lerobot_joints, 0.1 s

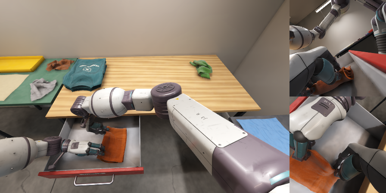R joints 82 -11 -104 68 69 -78 -8, 513 262 756, 3 -67 -74, -3 74 -67, 0, tips 20 44 154, 33 64 153, 5 64 154. L joints 52 71 -91 97 -4 54 38, 373 258 758, 3 -67 -74, -3 74 -67, 2, tips 21 -46 153, 30 -69 155, 5 -67 156. Torso joints 525. Base. Head 0 49. Camera 159 0 1498, 66 0 -75, 0 -100 0
{"right_j1.pos": 81.7, "right_j2.pos": -10.8, "right_j3.pos": -103.9, "right_j4.pos": 67.7, "right_j5.pos": 69.3, "right_j6.pos": -78.4, "right_j7.pos": -7.8, "right_grip.pos": 0, "right_thumb_x.pos": 19.7, "right_thumb_y.pos": 44.3, "right_thumb_z.pos": 153.5, "right_index_x.pos": 32.6, "right_index_y.pos": 63.8, "right_index_z.pos": 152.7, "right_middle_x.pos": 5.1, "right_middle_y.pos": 64.1, "right_middle_z.pos": 154.4, "left_j1.pos": 52.2, "left_j2.pos": 71.2, "left_j3.pos": -91.2, "left_j4.pos": 97.1, "left_j5.pos": -4.4, "left_j6.pos": 53.8, "left_j7.pos": 37.5, "left_grip.pos": 2, "left_thumb_x.pos": 20.9, "left_thumb_y.pos": -45.8, "left_thumb_z.pos": 152.9, "left_index_x.pos": 29.8, "left_index_y.pos": -69.0, "left_index_z.pos": 155.3, "left_middle_x.pos": 5.1, "left_middle_y.pos": -67.2, "left_middle_z.pos": 155.6, "t1.pos": 525.4, "forward.pos": 0.0, "left.pos": 0.0, "turn_left.pos": 0.0, "pan.pos": 0.0, "tilt.pos": 48.7}

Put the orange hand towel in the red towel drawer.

{"right_j1.pos": 80.1, "right_j2.pos": -10.7, "right_j3.pos": -102.1, "right_j4.pos": 67.3, "right_j5.pos": 67.2, "right_j6.pos": -79.1, "right_j7.pos": -8.4, "right_grip.pos": 0, "right_thumb_x.pos": 22.6, "right_thumb_y.pos": 53.3, "right_thumb_z.pos": 149.5, "right_index_x.pos": 30.3, "right_index_y.pos": 68.9, "right_index_z.pos": 152.3, "right_middle_x.pos": 5.8, "right_middle_y.pos": 70.6, "right_middle_z.pos": 153.4, "left_j1.pos": 52.4, "left_j2.pos": 71.2, "left_j3.pos": -91.4, "left_j4.pos": 96.6, "left_j5.pos": -4.8, "left_j6.pos": 53.9, "left_j7.pos": 38.0, "left_grip.pos": 0, "left_thumb_x.pos": 22.8, "left_thumb_y.pos": -52.8, "left_thumb_z.pos": 148.9, "left_index_x.pos": 29.6, "left_index_y.pos": -67.0, "left_index_z.pos": 151.8, "left_middle_x.pos": 5.7, "left_middle_y.pos": -71.3, "left_middle_z.pos": 152.6, "t1.pos": 525.4, "forward.pos": 0.0, "left.pos": -0.1, "turn_left.pos": 0.0, "pan.pos": 0.0, "tilt.pos": 48.7}
